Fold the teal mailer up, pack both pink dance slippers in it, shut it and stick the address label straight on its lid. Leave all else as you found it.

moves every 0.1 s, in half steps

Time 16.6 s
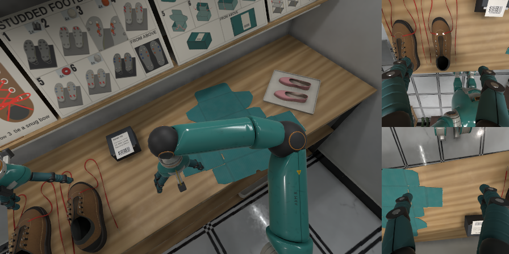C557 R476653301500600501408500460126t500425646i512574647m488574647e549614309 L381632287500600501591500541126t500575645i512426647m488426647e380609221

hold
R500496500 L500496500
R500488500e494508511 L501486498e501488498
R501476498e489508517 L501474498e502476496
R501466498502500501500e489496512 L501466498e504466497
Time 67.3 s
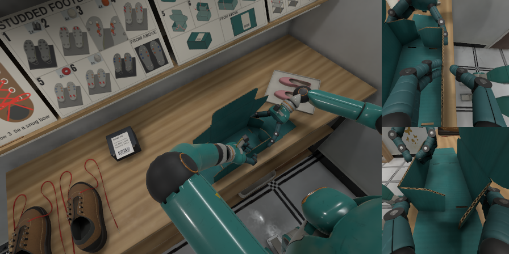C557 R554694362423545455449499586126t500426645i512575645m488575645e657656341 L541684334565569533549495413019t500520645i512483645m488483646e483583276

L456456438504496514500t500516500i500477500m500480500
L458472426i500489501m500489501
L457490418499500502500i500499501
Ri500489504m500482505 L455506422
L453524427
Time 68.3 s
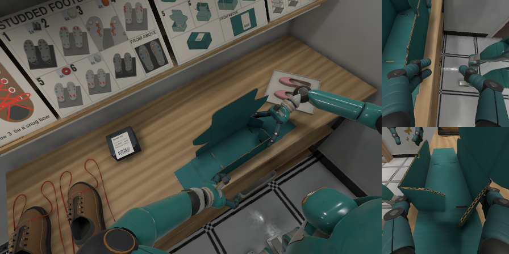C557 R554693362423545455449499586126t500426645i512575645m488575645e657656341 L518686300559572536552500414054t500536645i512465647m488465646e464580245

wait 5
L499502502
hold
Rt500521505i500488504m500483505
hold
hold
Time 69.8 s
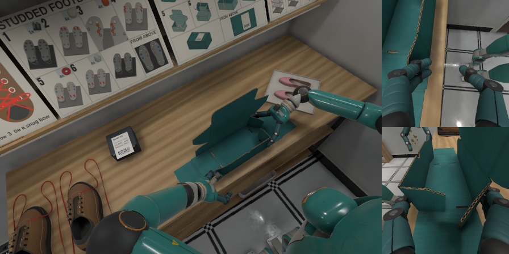C557 R554693362423545455449499586126t500427645i512575645m488575645e657656341 L511694306555576533552500415053t500536645i512466647m488465646e466584252

Rt500520505i500487504m500484505 L485506571e518512543
L511500574
L537498567i500497500
Ri500484506m500482506 L564498550
Rt500521505i500488504m500479506 L582496530i500490502
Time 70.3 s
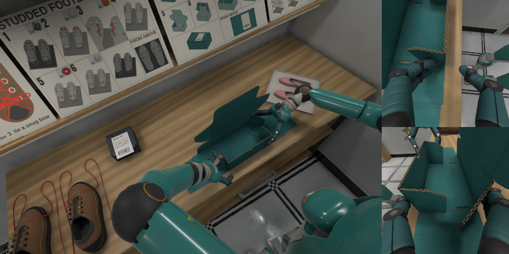C557 R556693364423545456450499587126t500428645i512576645m488577645e658656341 L518694322555577534553500415051t500536645i512469645m488465646e471586264

L580496511i500487503
L553502490i500494501
L515502485
L478502486i500500501
L440502484i500502500
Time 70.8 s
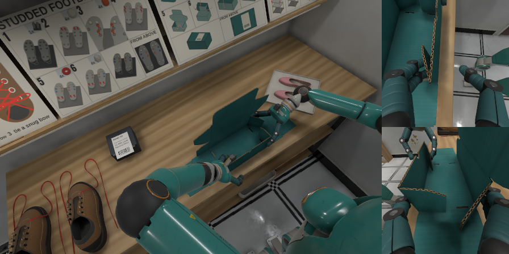C557 R555693363423545455449499586126t500428645i512575645m488576645e657656341 L523694320555577533552500415057t500536645i512459647m488465647e472587265

L413502485i500504500
L401500486i500505499
L402498489i500504499e477502463
L403498503e475514466
L406500515i500502500e483522482
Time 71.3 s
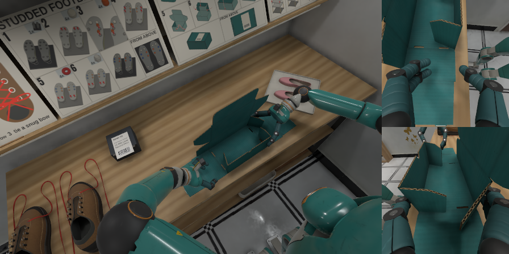C557 R555693363423545455449499586126t500428645i512575645m488576645e657656341 L497694318555576533552500415054t500536645i512464646m488465647e467587256

L413504535e489534499
L422502553e497540514
L439504563e504546527
L461502565e512542533
L499500556
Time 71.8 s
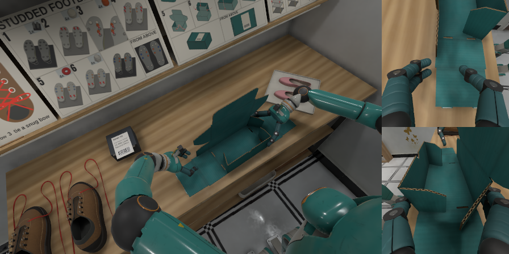C557 R555693363423545455449499586126t500428645i512575645m488576645e657656341 L480694333555577533552499415054t500536645i512465647m488465647e467598261

L537500545
L558502524502496501500
L563500502500494500500
L560498477500490500500
L562500465500488500500
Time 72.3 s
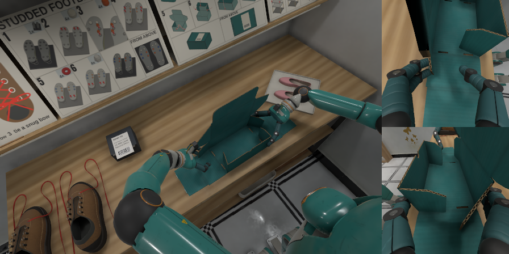C557 R555694363423545455450499586126t500428645i512576644m488577644e657656341 L495694334554576537557500418054t500536645i512463647m488465647e469595263

L569500473499488502500
L570502492
L558504515498508504500i500503500
L544508532496520503500
L551506541497520501500i500504500
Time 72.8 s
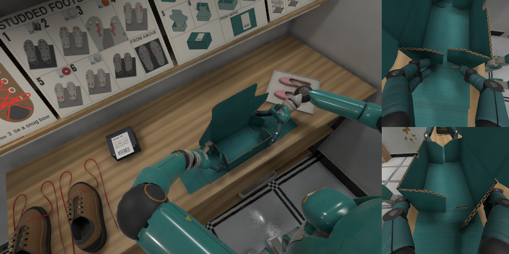C557 R556694364423546456450500587126t500427645i512578643m488578644e658656341 L507694335553576537557501418054t500536645i512464646m488465647e471593265

L562506540i500503501
L548502530
Ri500485506 Li500497501
L484500492t500502501i500497501
L452500472
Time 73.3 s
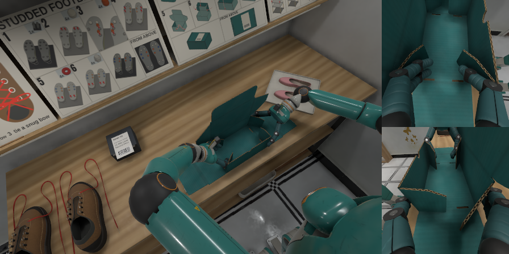C557 R555694363423545455450499587126t500428646i512577644m488577644e657656341 L512695338555576534553500415051t500535645i512468647m488465647e475594271

L436502463i500496500
L441502466i500496500
L466502479i500498500
hold
Lt500499499
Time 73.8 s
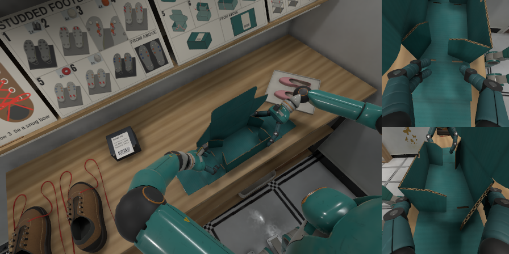C557 R554694363423545456450499587126t500428646i512577644m488577644e657656341 L502695332555577534553500415055t500537646i512465647m488465647e470593264

L500500500
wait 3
L500500500
hold
hold
L492506482503502495500
L484512466505502491500
L484520466505500491500
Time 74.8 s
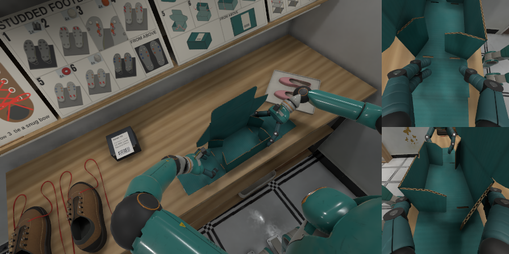C557 R554694363423545456450499587126t500428646i512577644m488577644e657656341 L501696328557574535552500415054t500536645i512465647m488465647e467596260

L490524476504502493500
L496526486
R499504497 L497520496
R497496496503498495500 L499512502
R495482493506498489500
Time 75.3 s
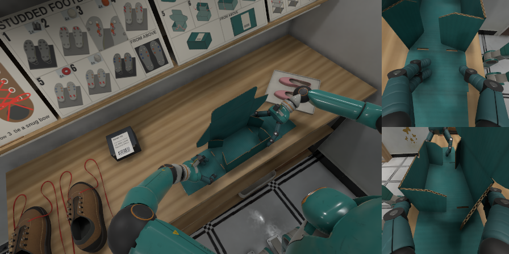C557 R554693363423547456450499586126t500429646i512577644m488577644e657655341 L499701325560572536551500414053t500536645i512465647m488466646e464601258

R485456490510498481500
R478438486516498470500e495426538
R471432482518498466500 Lm500498501
R467434480518498466500 L501506498
R464438478518498466500 Lm500497502
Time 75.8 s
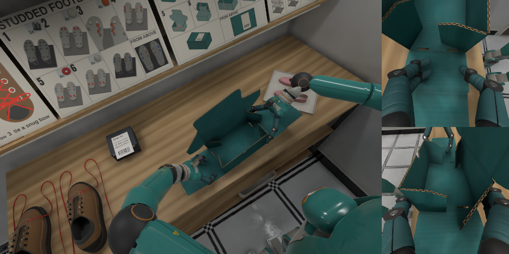C557 R549678359438570465450499587126t500428646i512577644m488577644e655638350 L499701325560572536551501414053t500536645i512465647m488466646e464601257

R460440477518498466500
R459446476515498467500
R460456477513498471500 Lm500496501
R469468481510498478500 Lm500496501
R477480488506498485500 L501504498
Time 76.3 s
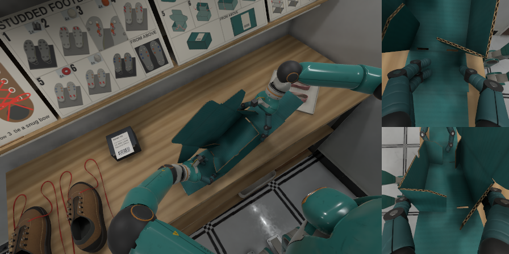C557 R540665354459589478450498586126t500428646i512577644m488577644e639622355 L499701325559572536551501414053t500536645i512465647m488466646e464601257

R493496496500498496500 L499492493
R511514506494500506500 L499474486500498500500m500496501
R529534518488500518500 L500452475505496503500m500499500
R540546523482498529500 L499440459512494507500m500501499
R544558523480500533500 L501450442525486513500m500502499
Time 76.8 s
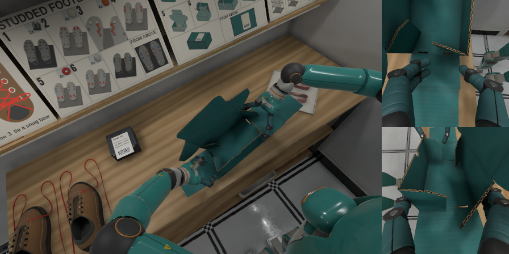C557 R543669356453584473449499586126t500428646i512577644m488577644e646629354 L499693321557572540553504415054t500536645i512465647m488463647e461592248

R539558521481500531500 L504464432535480519500
R525544513486500522500e535542480 L505478444532484517500m500501500
R511528508493500512500 L503488465521490511500
R508522506494500508500 L502494476516492508500
R508522506494500508500 L503496477517492507500
